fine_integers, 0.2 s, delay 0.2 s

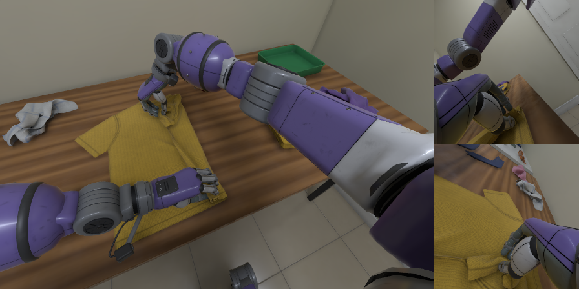R 662 -11 32, 0 -9 -100, 32 94 -8, 11, tips 15 34 124, 21 60 125, 4 61 125, -13 60 122. L 325 -68 31, 1 -58 -82, 0 82 -58, 12, tips 15 -34 124, 21 -60 125, 4 -61 125, -12 -59 121. Base. Head -23 53. Camera 178 -28 436, 55 -23 -80, -38 -92 0
66184,-1075,3195,5030,30859,-1367,1143,1504,3381,12408,2121,5993,12499,391,6054,12515,-1276,5992,12183,32493,-6798,3111,-45,29903,-9460,1206,1514,-3354,12415,2119,-6026,12528,392,-6093,12521,-1233,-5866,12120,0,0,0,-3936,9307

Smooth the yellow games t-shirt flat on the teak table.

66436,129,2849,6040,30761,-446,2183,1541,3012,12390,2109,6321,12508,398,6376,12465,-1271,6473,12183,32416,-5558,2601,75,30904,-5845,2328,1467,-2957,12466,2075,-6495,12517,404,-6457,12560,-1232,-6556,12131,2,-4,1,-3947,9285
